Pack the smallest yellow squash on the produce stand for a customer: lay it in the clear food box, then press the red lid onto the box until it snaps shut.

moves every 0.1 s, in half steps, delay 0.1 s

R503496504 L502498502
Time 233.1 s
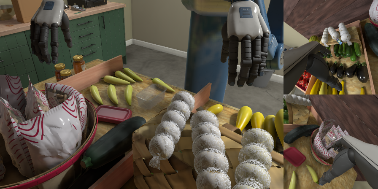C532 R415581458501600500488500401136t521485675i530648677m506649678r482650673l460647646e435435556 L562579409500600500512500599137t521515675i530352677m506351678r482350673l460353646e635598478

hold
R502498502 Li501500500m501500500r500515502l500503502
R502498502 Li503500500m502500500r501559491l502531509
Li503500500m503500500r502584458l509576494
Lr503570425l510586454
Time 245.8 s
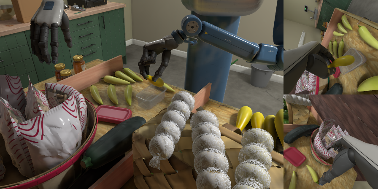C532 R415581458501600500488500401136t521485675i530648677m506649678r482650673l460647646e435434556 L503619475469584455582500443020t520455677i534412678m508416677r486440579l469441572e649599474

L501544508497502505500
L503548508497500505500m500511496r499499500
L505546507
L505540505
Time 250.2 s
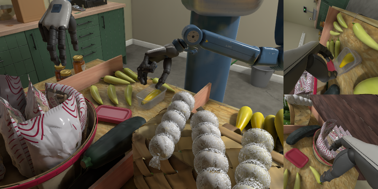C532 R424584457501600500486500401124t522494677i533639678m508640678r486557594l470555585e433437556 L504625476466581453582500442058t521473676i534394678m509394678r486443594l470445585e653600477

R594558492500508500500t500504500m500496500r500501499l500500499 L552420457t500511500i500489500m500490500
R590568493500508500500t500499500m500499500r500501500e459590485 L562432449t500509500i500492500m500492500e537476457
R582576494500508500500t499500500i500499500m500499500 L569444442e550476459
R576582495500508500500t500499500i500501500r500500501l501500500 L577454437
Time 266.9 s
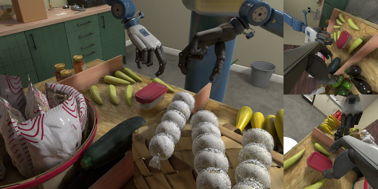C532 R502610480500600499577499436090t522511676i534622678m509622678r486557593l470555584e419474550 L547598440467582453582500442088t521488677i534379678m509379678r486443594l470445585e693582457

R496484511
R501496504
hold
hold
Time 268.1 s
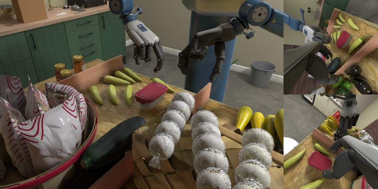C532 R501607482500600500577500436090t522511676i534622678m509622678r486557593l470556584e421466550 L547598440467582453582500442088t521488677i534379678m509379678r486443594l470445585e693582457

hold
R503498504
done
